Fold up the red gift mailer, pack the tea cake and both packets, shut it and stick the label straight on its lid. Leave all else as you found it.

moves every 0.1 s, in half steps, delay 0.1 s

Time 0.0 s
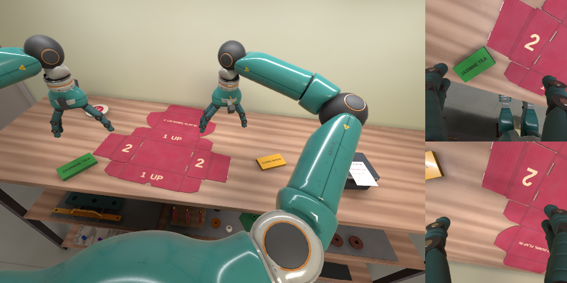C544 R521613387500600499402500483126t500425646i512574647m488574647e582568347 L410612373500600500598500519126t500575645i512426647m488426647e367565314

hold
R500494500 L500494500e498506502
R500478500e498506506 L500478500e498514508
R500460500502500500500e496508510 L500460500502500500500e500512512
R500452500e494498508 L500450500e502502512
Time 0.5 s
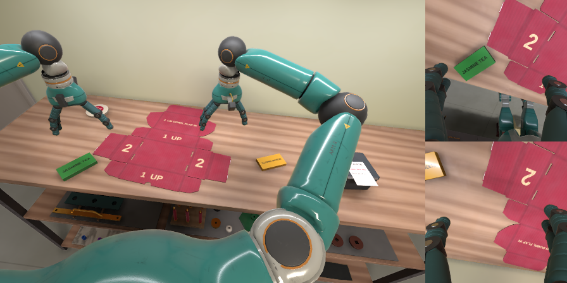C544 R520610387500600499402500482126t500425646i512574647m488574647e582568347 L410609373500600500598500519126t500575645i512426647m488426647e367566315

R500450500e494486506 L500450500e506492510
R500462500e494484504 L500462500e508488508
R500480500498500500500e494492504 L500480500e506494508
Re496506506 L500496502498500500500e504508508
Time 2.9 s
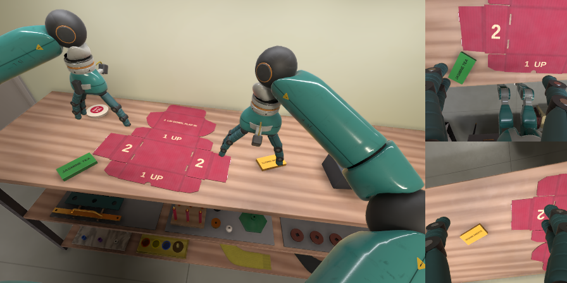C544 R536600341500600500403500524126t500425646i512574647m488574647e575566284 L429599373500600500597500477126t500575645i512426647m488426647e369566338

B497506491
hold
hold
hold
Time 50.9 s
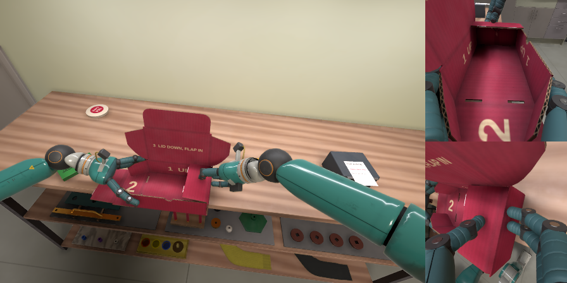C544 R509628343447577537585551514030t500476646i512523647m488523647e582564262 L458637344595531491490501400126t500573646i512425646m488427647e344630306

R492510506494522450500e460454560
R492512508494522452500e450458570
R494514508496522452500t500501500e445470574
R496516508504520458500e452490566
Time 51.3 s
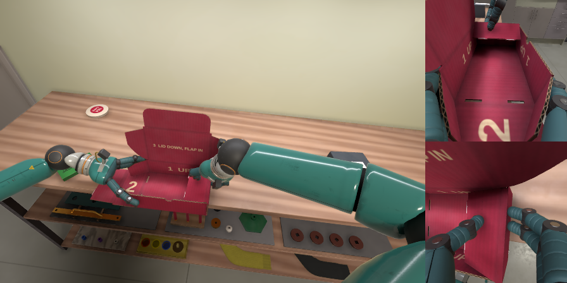C544 R508630343482590539598520500032t500474646i512524647m488523647e574554273 L458637344595530491490501400126t500574646i512425646m488427647e344630306

R498522510510514466500t500502500i500499500e474538554
R498524510514508480500e506594532
R504524508518504490500t500502499m500499499e524624508 Le500500500
R508522508520504496500m500498499e522614494
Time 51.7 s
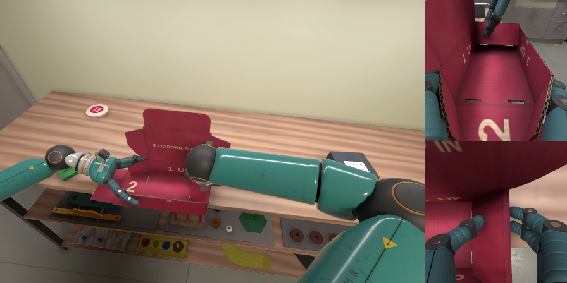C544 R507633345503588547600500492032t500475646i512525647m488525647e569561284 L458637344595531491490501400126t500574646i512425646m488427647e344630306

R508524510524502496500i500497499e516602488
R510526514528502496500t500501500e514596482
R512528512526500498500t500510497i500492498m500493498e516582474
R514520512522498502500t500522492i500484495m500484495e514556470
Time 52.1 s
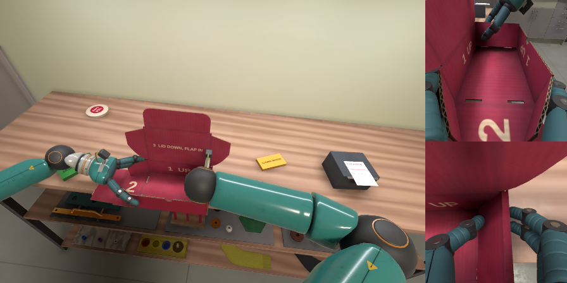C544 R508637347505578563600500492031t500476645i512523646m488523646e573583282 L458637344595530491491501400126t500574646i512425646m488427647e344630306

R516512510514498502500t500530485i500477491m500477491e514534472
R512506508506498502500t500524488e510522480
R504500504502498502500t500516492i500481493m500481493e508516486
R504500504e506514490
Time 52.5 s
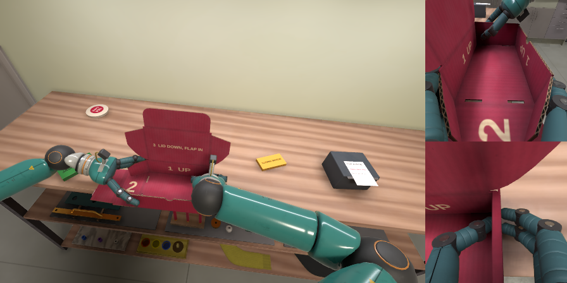C544 R510639349502572569600503494004t500492640i512513643m488513643e575592276 L458637344595530492491501400126t500574646i512425646m488427647e344630306

Rt500516493m500483494e502512494
Rt500518491i500483493m500483493
Rt500519491m500483493
hold
R502502502t500520490i500481492m500481492
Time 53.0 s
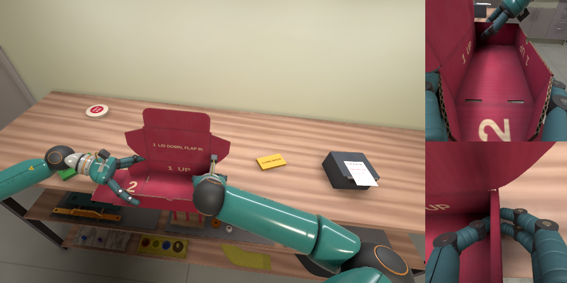C544 R510639349502572569600503494003t500491642i512511644m488512644e576594275 L458637345595530492492501400126t500574646i512425646m488427647e344630306

R502502502500500500500
hold
R502502508500498500500t500516492i500484493m500484493 L500506502498502500500
R502502524500494500500t500512495i500487495m500487495e500514498 L502506508498498500500
R502502534500490500500t500510496i500489496m500489496e498520498 L502506512498494502500
R502504534500490500500t500508497i500490496m500490496 L502506512498494502500
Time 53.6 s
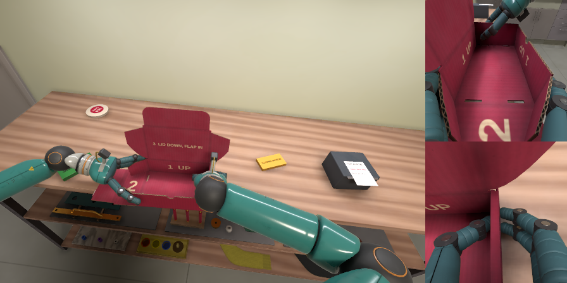C544 R510639352500572569600503497004t500490642i512511645m488511645e576595275 L459637346595530495494501400126t500574646i512425646m488427647e344630305

R502504528500492500500t500507497i500491496m500491496 L502506510498496500500
Ri500492497m500492497
Rt500506498i500493497
Rm500493497
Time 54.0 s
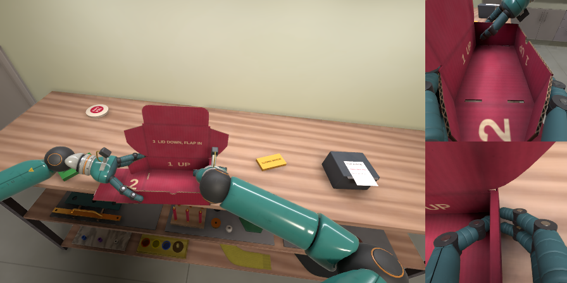C544 R510639356496572570600503502005t500490643i512511645m488511645e575596275 L459637348595530499499501400126t500574646i512425646m488427647e343630305

Rt500505498 Lt500488504
Lt500490504i500504502m500515505
Lt500500499i500496499m500505502
Rt500507498i500492497m500492497 Lt500514492i500487493m500488494
Lt500520487i500480487m500477486
Lt500522485i500482488
Lt500516487i500484488m500486491
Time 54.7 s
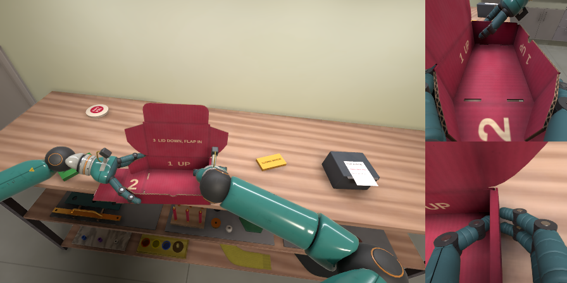C544 R510639356496572570600503502005t500489643i512511645m488511645e575596275 L459637347595530498498501400126t500585639i512413640m488417642e343630306

Lt500511491i500491493m500489492
Lt500505495
hold
hold
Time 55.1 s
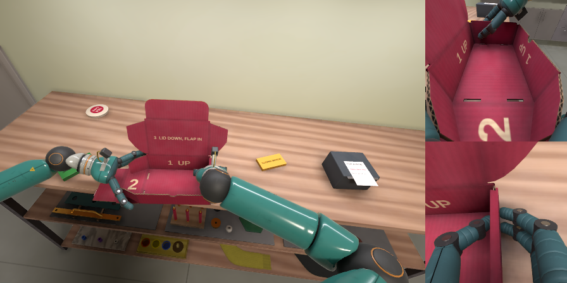C544 R510639356496572570600503502005t500490643i512511645m488511645e575596275 L459637347595530497497500400126t500602626i512398629m488399630e344630306

R498508504508500498500t500506498e496524496 L502500502500498500500
R498512506516500494500t500504499i500494498m500494498e492546492 L502502502500496502500
R498516506518502494500t500503499i500495498e490552490 L502502500500494502500
R498520506514502496500t500503499m500496499e490548490 L502502500498494500500
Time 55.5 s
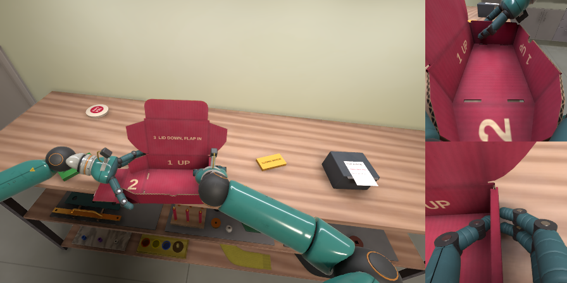C544 R510639357498567574600501502005t500489644i512511645m488511644e575601274 L459637348595531499499500400126t500602626i512398629m488398629e343630306

R498524504512504496500t500502499i500496499e488546492 L502502502498496500500
R498526502510504496500i500497500m500497500e488542492 L502502502500496500500
R498528502t500504498m500498500e490532492
Rt500504499
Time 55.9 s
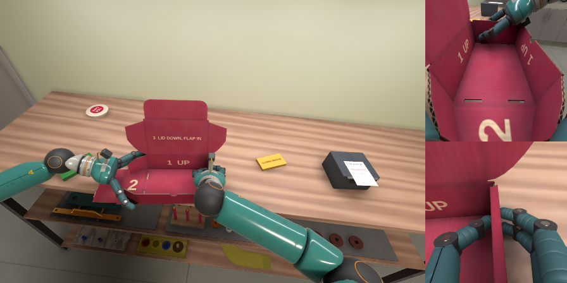C544 R510640358501561579600498500006t500488644i512511645m488511645e573608273 L459637348595531502502500400126t500602626i512398629m488398629e343629305

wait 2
Ri500497499
Lt500496503i500504503m500504503
Lt500488511i500512510m500511509
Lt500483514i500517512m500515511
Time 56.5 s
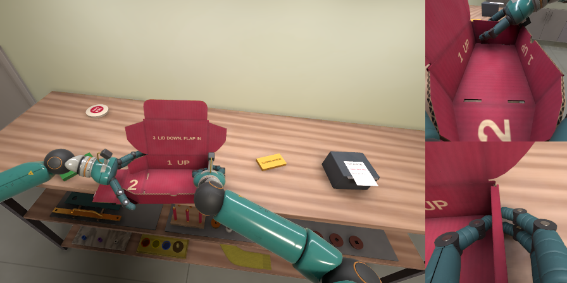C544 R510640358500562579600498501006t500489644i512512646m488512645e573608273 L459638348595531502503500400126t500601626i512399629m488398629e343629305

Lt500481514i500522513m500520512
Lt500486509i500519510m500515509
Lt500489507i500511506m500514507
Lt500491505i500512506
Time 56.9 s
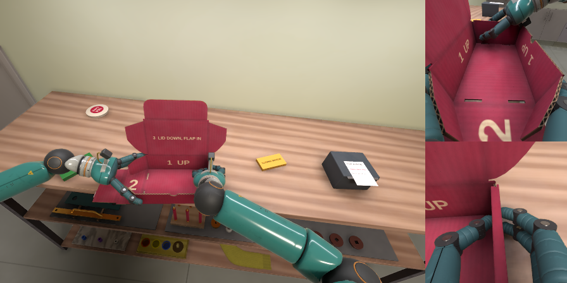C544 R510640358500562579600498501006t500489644i512512646m488512645e573608273 L459637348595531503503500400126t500583641i512417642m488418642e343629305

Li500513507
Li500513506m500505502
Lt500490505i500509504m500505503
Lt500488505m500507503
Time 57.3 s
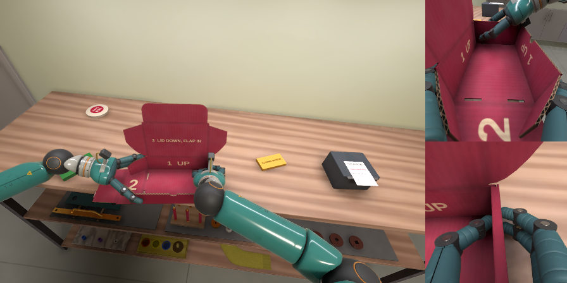C544 R510640358500562579600498501006t500489644i512512646m488512645e573608273 L459637348595531503503500400126t500581643i512422645m488424646e342629305

Lt500487505m500507502
Lm500507502
hold
Re492532490
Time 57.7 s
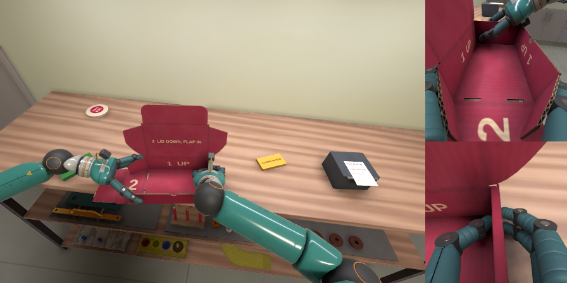C544 R510640358500562579600498501006t500489644i512512646m488512645e573608273 L459637347595531503503500400126t500579643i512423645m488425646e342629305

R500528502508504498500
R500532502510504498500e490544484
R500536502512502500500e490550478
R500540502512502500500e488554474
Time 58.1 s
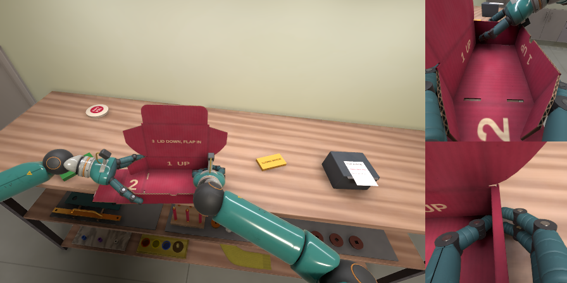C544 R510640358501561579600498501006t500489644i512512646m488512645e572610273 L459637347595531503503500400126t500579643i512423645m488425646e342629305

R500544502e488554474
R502544502514504500500e488554472
Re488554472
Lm500508503
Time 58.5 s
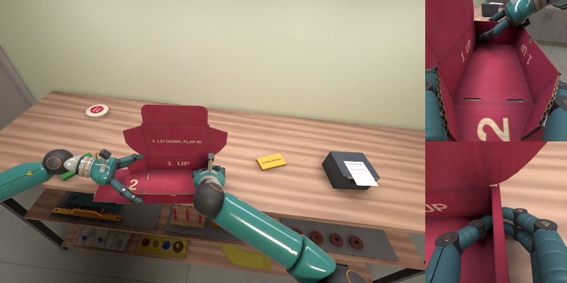C544 R510640358501561580600497501006t500489644i512512646m488512645e571615272 L459637347595531503503500400126t500579644i512423645m488425646e342630305

R500540502510502502500i500496499e488546474
R502528500506502500500e488540478
R502520500504502500500e488532486
R502514502506502500500m500496499
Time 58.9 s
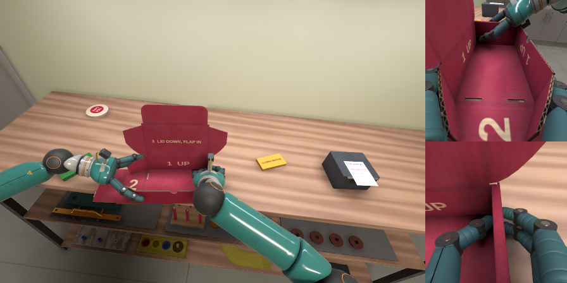C544 R510641358501563578600497501006t500489644i512513646m488513646e570618271 L459637348595531502503500400126t500575645i512424646m488426647e342629305

R502510500506502500500
hold
hold
hold
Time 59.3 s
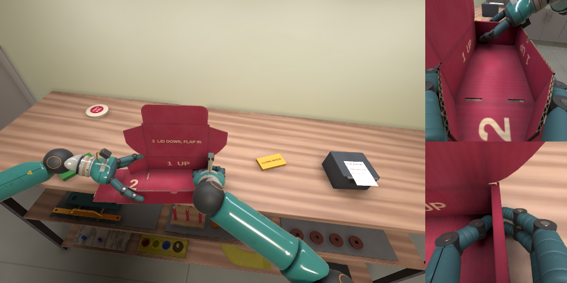C544 R510641358502563578600497500006t500489644i512512646m488512646e569619271 L459637348595531502502500400126t500575645i512424646m488426647e342629305

L490504502500504502500t500496502i500504502m500505502
L472504502500510504500t500499500i500501500m500501500
L448502504500516504500t500501500i500499500m500499500
L436498500500522504500i500499500m500499500
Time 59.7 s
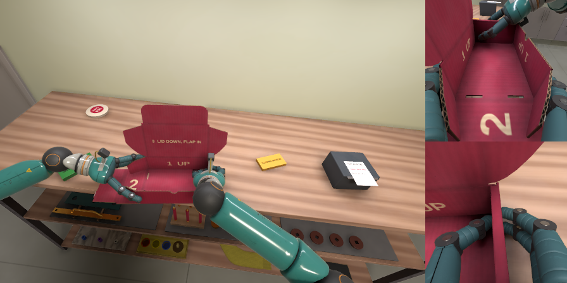C544 R510641358501562578600498500006t500489644i512512646m488512646e569619271 L456638348595532499499500400126t500575646i512425647m488427647e341629305

L446498486500524504500t500501500
L462500474500526504500i500501500
L486500464498526506500i500502500
L510500460496526506500
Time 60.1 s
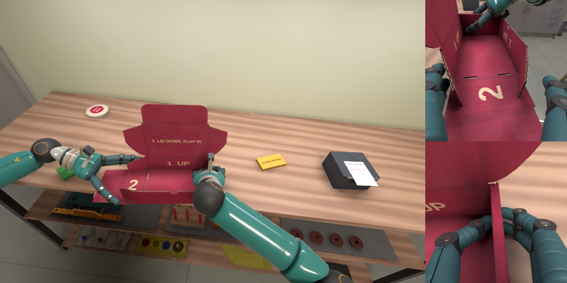C544 R510641358501562578600498500006t500489644i512512646m488512646e569619271 L445637345592535483482500402126t500576645i512423646m488426647e338626303

Rt500505498 L532500468498522506500
L548500484498512504500i500504502
Ri500498499m500495499 L562500498498494504500
Rm500496499 L568500506500478506500i500508504
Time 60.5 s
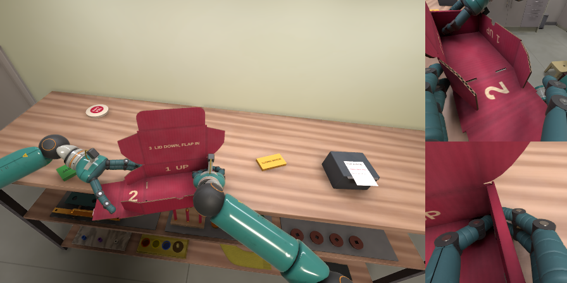C544 R510641358501562579600498501006t500488644i512510646m488512646e569619270 L450637339588538470469497405126t500575645i512421644m488424646e342626308

Ri500499500 L558498512500474504500m500503501
L538496514498476504500i500508503
L506494496490486506500i500507502
L476486478482496506500t500499500
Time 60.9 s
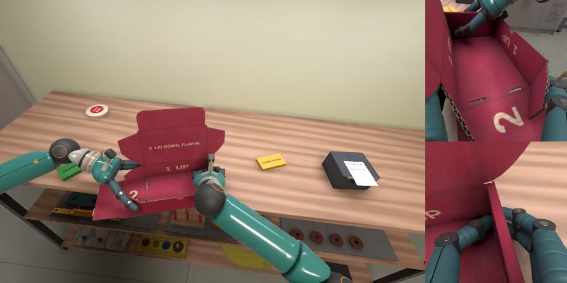C544 R510641358501561579600498501006t500489644i512511646m488512646e569619270 L461637341590541485485495401126t500576645i512425647m488426647e346626312

L446480474472500510500m500499500
Ri500497499 L428474476464498512500t500495500i500504501m500501500e446450482
L430470482456488514500t500488500i500502501
L442468486450478516500t500488500i500502501
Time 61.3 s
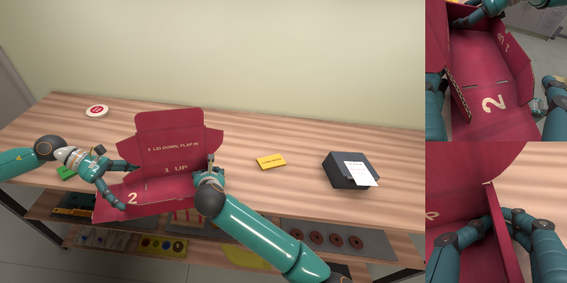C544 R509641358500562579600498502006t500487644i512510646m488512646e569619270 L451633337588543480490476404126t500574646i512425646m488424646e337618309

L458468490446466518500t500490500
L470472488444460518500t500493500
L488480478444458518500t500495500
L504490470442456520500t500496500
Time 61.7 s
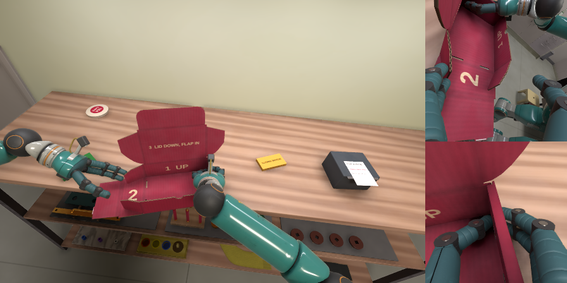C544 R510641358501561579600498501006t500488644i512510646m488512646e569620270 L441626334587546483516441421116t500560646i512426647m488426646e327604305

L518498470442456520500t500497500
L530504474442456518500t500497500
L544510488446458518500
L552514504450462516500t500498500
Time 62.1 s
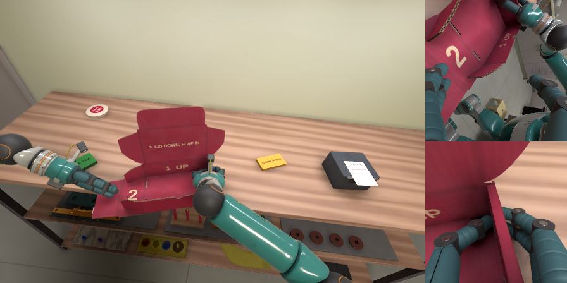C544 R510641358501561579600498500006t500488644i512510646m488512646e569620270 L444625328585552490545420461112t500555646i512427647m488426646e325590307

L546514526464474512500
L534512544480486508500t500498500
L532510546490496504500
L538510540t500504501i500505502m500506502
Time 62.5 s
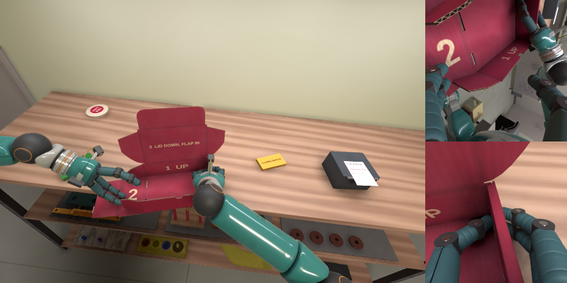C544 R510641358501561579600497500006t500488644i512510646m488512646e569620270 L454628333581557492557418493110t500554646i512427647m488426646e334594317

L546510526500502500500t500490502i500517505m500517505
L552508512t500503500i500506500m500507500
L554508500500502500500t500499499i500507498m500508498
L546508494500502500500i500503497m500504497
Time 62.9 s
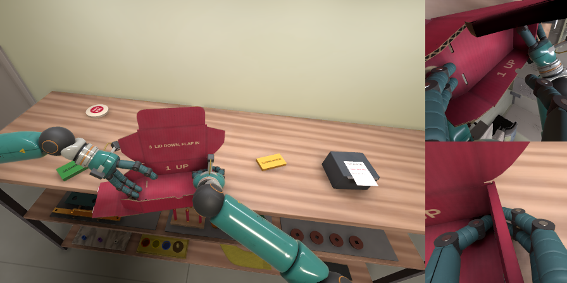C544 R510641358501561579600497500006t500488644i512510646m488512646e569620270 L463630338581558491557418494095t500550647i512437650m488438649e344601324

L520508496t500499499i500507498m500508499
R494506500t500502499i500493497m500493497 L490510502500500500500t500497499i500509499m500511499
L446508508500498500500t500495500i500511500m500511500
Rm500494498 L410502509498494500500t500495500i500512500m500512500e422458447
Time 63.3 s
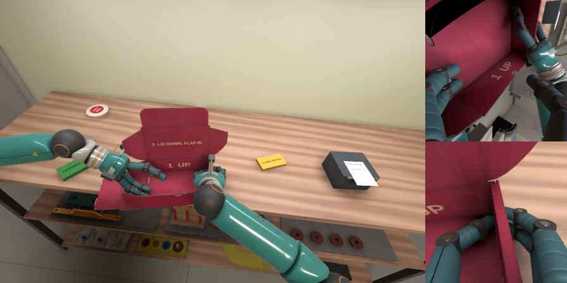C544 R510642358502561579600497499006t500490644i512512647m488513646e569620270 L467631338581557492557418494089t500551646i512444647m488446647e347604326

Ri500495498 L392492507498492500500t500495500i500512500m500512500e410438433
L394486505500492500500t500495500i500512500m500512500e420432429
L414482503500494500500t500495500i500512500m500512500e438436438
L436480504500496500500t500494500i500512500m500512500e458442452
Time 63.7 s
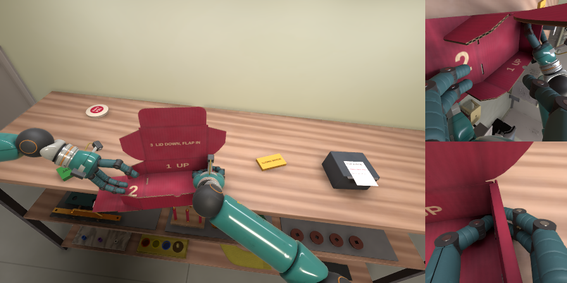C544 R510642358502561579600497500006t500489644i512511646m488513646e569620270 L446630340582557496557418497069t500546646i512458647m488460647e330592313

L466486504t500492500i500510500m500505500
Lt500489500i500505500m500505500
Lt500494500
Lt500485497i500513497m500514497
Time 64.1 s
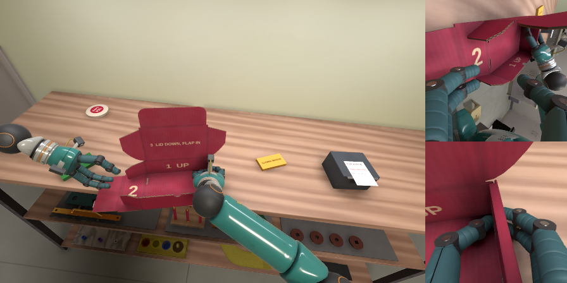C544 R510642358502561579600497500006t500489644i512511646m488512646e569620270 L438627340582557497557418498050t500537646i512470647m488469647e325584306

Lt500497500i500502500m500501500
Lt500492498i500506499m500505499
L498500498t500502501i500495501m500495501
hold
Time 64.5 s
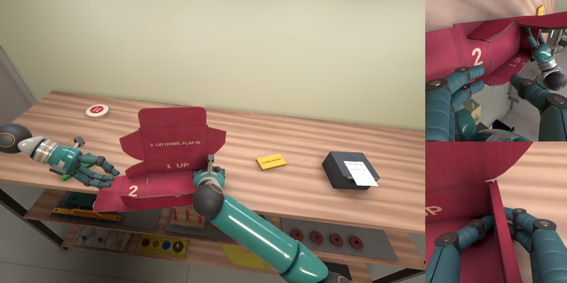C544 R510642358502561579600497500006t500489644i512511646m488512646e569620270 L438627340582557497557418498035t500528645i512476646m488476646e325585307

hold
hold
hold
Rt500504499m500494498 L508512464500504500500t500496500i500504500m500504500
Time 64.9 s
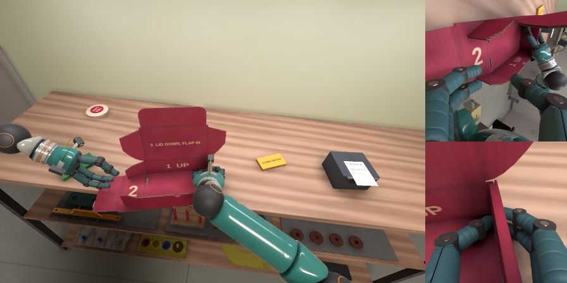C544 R510642358502561579600497500006t500489644i512511646m488512646e569620270 L437627340582557497557418498039t500529645i512472646m488473646e325584306

Rt500505499i500494498 L518524428500508500500t500488500i500512500m500511500
L529528418500508500500t500488500m500511500
Rt500505498 L538526428500508500500t500488500i500512500m500512500
Rm500493498 L556526444500510500500t500497499i500502499m500502499
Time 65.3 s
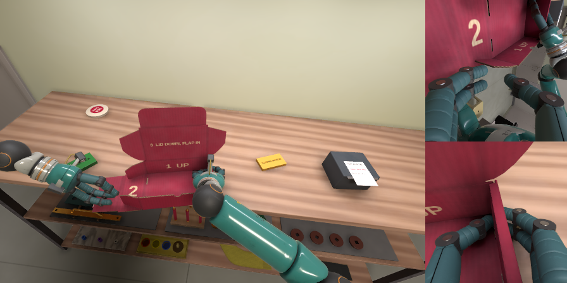C544 R510642358502561579600497500005t500489644i512511646m488512646e569620270 L442632326582557493557418495019t500518645i512482647m488482646e325585306

L568526462500510500500t500498500i500503500m500502500
R500502500 L574520485500510500500t500498500m500501500
R500500500 L572514502500508500500t500495498i500504499m500504499
R500500500 L548508514500506500500t500499500i500501500m500500501
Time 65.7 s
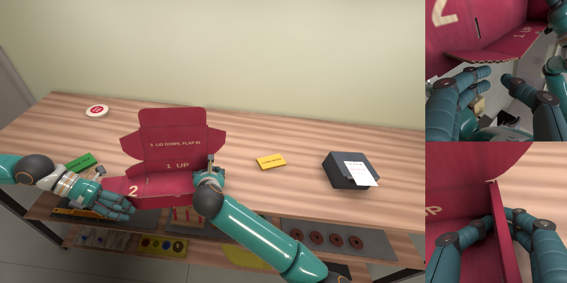C544 R510641358502561579600497500005t500489644i512511646m488512646e569620270 L457636320581557487557418491012t500514645i512486647m488485646e334599315

L518502522t500498499i500502499m500502499
Ri500495498m500494498 L496500526t500501502i500501501m500501501
R500500500t500503499i500496498m500496498 L486500528500500500500t500499500i500501500m500502500
Ri500495498m500495498 L486502524t500496499i500504499m500504499
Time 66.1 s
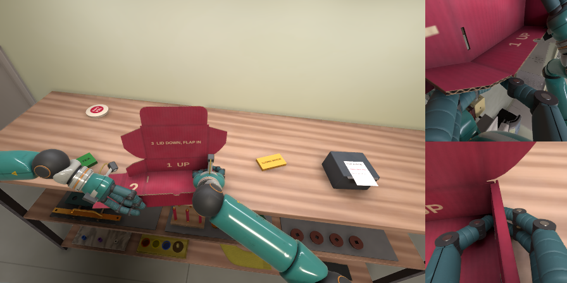C544 R510641358502561579600497499006t500489644i512512646m488512646e569620270 L460637324581557485556418490008t500513645i512488646m488487646e340604320

R498502498502500502500t500503499i500493497m500494497 L490502518t500501500i500500501m500501500
R498502498506498502500t500503499i500491497m500492497 L490500512t500501501i500498501
R498504498508496502500 L488500508
R498508496508496502500t500503499i500490496m500491497 L472500506500498500500i500496501
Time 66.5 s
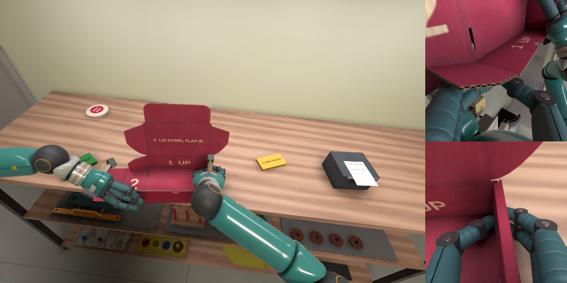C544 R510641358504560580600497498006t500491644i512514647m488514647e568621270 L458637327581557485556418490006t500513645i512490646m488488646e339603319

R498510496508496502500 L456498508500494500500
R498510498508496502500 L448498510500494500500
L450498508500494500500i500498501
Ri500492497m500493497 L468500504e474466478
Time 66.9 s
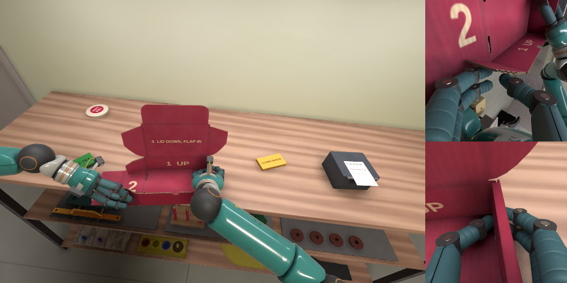C544 R509641358503557582600497498005t500490644i512512646m488512646e568622269 L449637329581557488557418492008t500513646i512487647m488488646e332598313

Li500501500e492482494
Ri500493497 L500500500
hold
Rt500508497i500491496m500491496 L502498504i500501499
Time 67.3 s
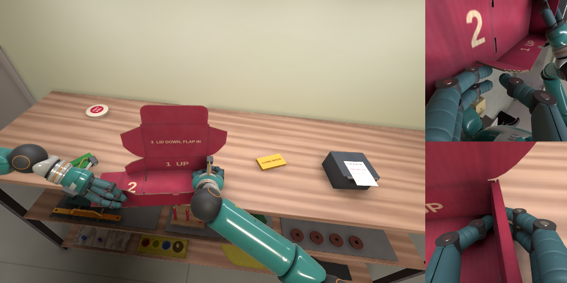C544 R509641358502558582600497499005t500489644i512512646m488512646e568621269 L446637329581557489557418493008t500513646i512487647m488488646e329594311

Rt500517492i500484493m500484493 L516496514500496500500
Rt500525485i500477488m500477488 L532492526500494498500
Rt500525485i500476488 L540494532500494496500
Rt500525485i500475487m500476488 L540498534500492496500i500501500
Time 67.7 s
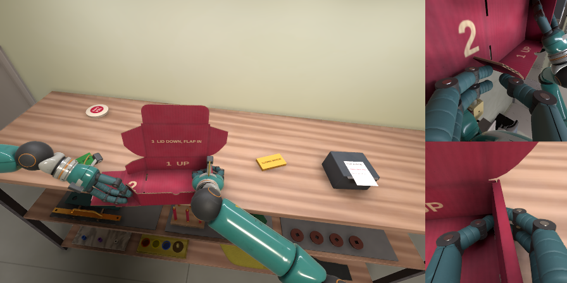C544 R509641358502558582600497499003t500491644i512511646m488511646e568621269 L450636332582556491556417494007t500512645i512487647m488488646e331596313

L546500524500492498500t500502500
L550500514500492498500
L552500502500492496500
L548500494500494496500t500503501
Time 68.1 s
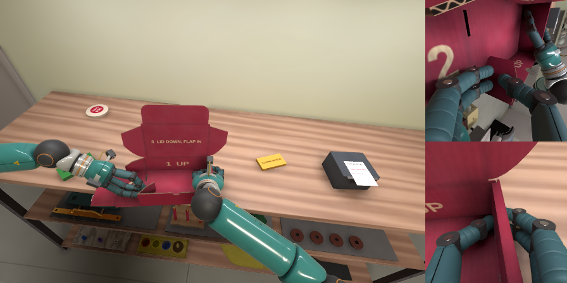C544 R509641358502558582600497499003t500491644i512511646m488511646e568621269 L460636337584555496555416498006t500512645i512488647m488488646e338601319

L532500492500496498500t500503501
L508500498500496498500t500501500
L470500504500494500500
L436500512500494500500t500499500
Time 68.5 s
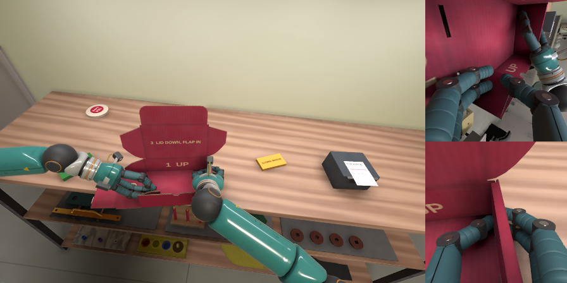C544 R509641358502558582600497499003t500491644i512511646m488511646e568621269 L464636336585553499553415500009t500514645i512488647m488488647e343605322

L414498517500494500500
L408498525500494500500
L414500541500492500500
L426502559500492500500
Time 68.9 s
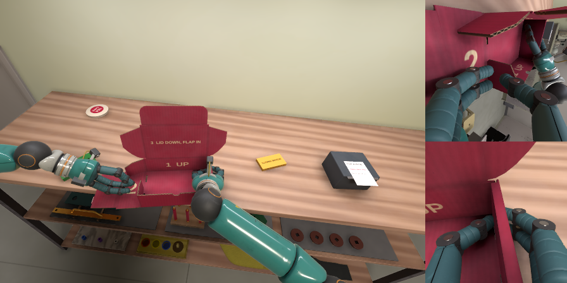C544 R509641358502558582600497499003t500491644i512511646m488511646e568621269 L446635341585553503553415502008t500513645i512488647m488488647e330595312

L445502578500494500500
L465502586500494500500
L483504578500494500500
L496504564500494500500
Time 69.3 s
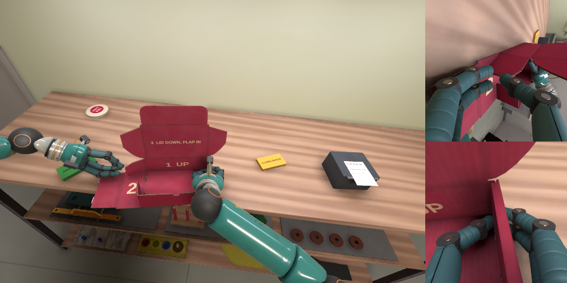C544 R509641358502558582600497499003t500491644i512511646m488511646e568621269 L435635357585553507553415505008t500513645i512488647m488488647e327594307

L502502536
hold
L500500502
hold
L504502500
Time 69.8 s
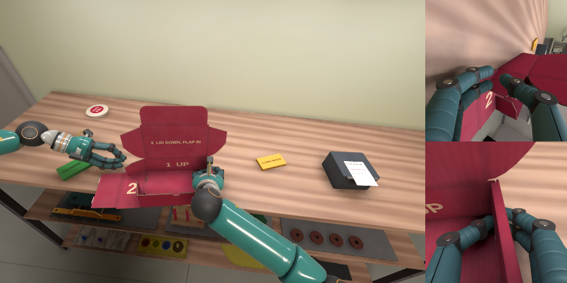C544 R509641358502558582600497499003t500491644i512511646m488511646e568621269 L435636363584553509553415506008t500513645i512488647m488488647e329598310

L524504498
L542504496
L548504488
L546504480
